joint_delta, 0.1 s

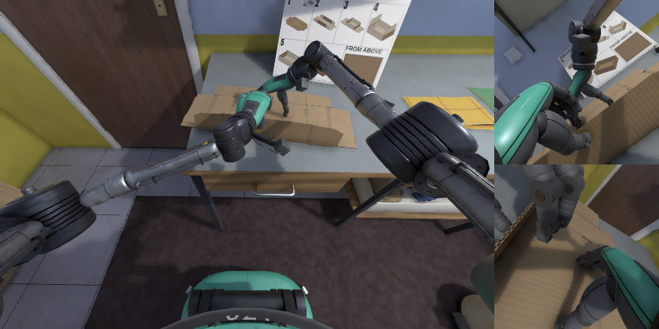R joints 81 10 -52 32 84 -68 -61, 692 -80 795, 1 3 -100, 35 94 3, 96, tips 16 -10 122, 21 104 125, 4 106 125, -13 107 121, -28 104 102. L joints 57 28 -68 109 -12 -54 67, 587 -49 862, 58 -22 -78, -73 28 -62, 36, tips 16 -20 125, 21 -71 125, 4 -71 126, -13 -72 122, -27 -74 110. Torso joints 183. Base. Head 0 44. Camera 165 0 1218, 57 0 -82, 0 -100 0

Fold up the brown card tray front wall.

R501492501478502502485490t496503500i500502500m500497501r500499500l500500501 L489510500526494486499499t499499499i500500500m500500500r500500500l500500500 B500500500
